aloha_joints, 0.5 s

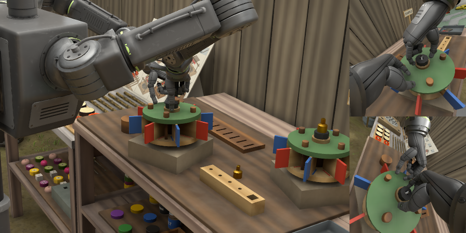R joints 120 32 -129 121 66 -33 58, 462 -41 168, -1 -1 -100, 71 71 -2, 28, tips 12 12 104, 12 67 105, 5 37 60, -8 33 54, -18 33 47. L joints 105 39 -120 109 104 -24 26, 475 20 157, -28 -31 -91, -75 67 0, 10, tips 12 -23 105, 13 -54 105, 5 -37 63, -8 -34 56, -18 -33 50. Torso joints 713. Base. Camera -557 -1137 705, 64 68 -36, 74 -68 3
[1.829, 0.676, -2.090, 1.895, 1.808, -0.418, 0.452, 0.12, 0.012, -0.023, 0.105, 0.013, -0.054, 0.105, 0.005, -0.037, 0.063, -0.008, -0.034, 0.056, -0.018, -0.033, 0.050, 2.089, 0.564, -2.257, 2.115, 1.156, -0.570, 1.005, 0.35, 0.012, 0.012, 0.104, 0.012, 0.067, 0.105, 0.005, 0.037, 0.060, -0.008, 0.033, 0.054, -0.018, 0.033, 0.047, 0.713, 0.000, 0.000, 0.000]

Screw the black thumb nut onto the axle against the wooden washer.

[1.824, 0.675, -2.092, 1.893, 1.805, -0.415, 0.451, 0.12, 0.012, -0.023, 0.105, 0.012, -0.055, 0.105, 0.005, -0.037, 0.062, -0.008, -0.034, 0.056, -0.018, -0.032, 0.050, 1.789, 0.648, -1.935, 1.802, 2.124, -0.784, -0.757, 0.35, 0.012, 0.012, 0.104, 0.012, 0.067, 0.105, 0.005, 0.037, 0.062, -0.008, 0.034, 0.054, -0.018, 0.033, 0.048, 0.713, 0.000, 0.000, 0.000]
